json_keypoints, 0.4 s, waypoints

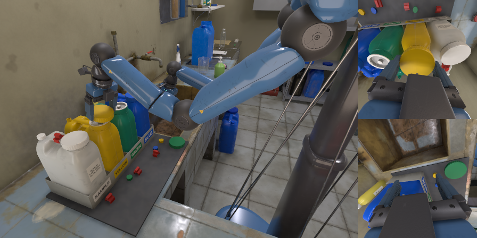R 602 -173 515, 30 3 -95, -95 14 -29, 94. L 665 211 667, 27 1 -96, 25 96 8, 85. Base. Camera 148 698 1039, 33 -78 -53, -93 -38 -1
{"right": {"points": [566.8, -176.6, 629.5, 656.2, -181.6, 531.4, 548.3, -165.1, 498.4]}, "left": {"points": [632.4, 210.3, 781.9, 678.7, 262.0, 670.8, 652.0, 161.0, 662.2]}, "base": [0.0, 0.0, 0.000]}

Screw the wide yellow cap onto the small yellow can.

{"right": {"points": [567.2, -176.3, 629.5, 656.6, -181.3, 531.3, 548.7, -164.9, 498.4]}, "left": {"points": [633.0, 211.3, 781.1, 678.1, 258.5, 669.7, 653.7, 166.6, 661.8]}}
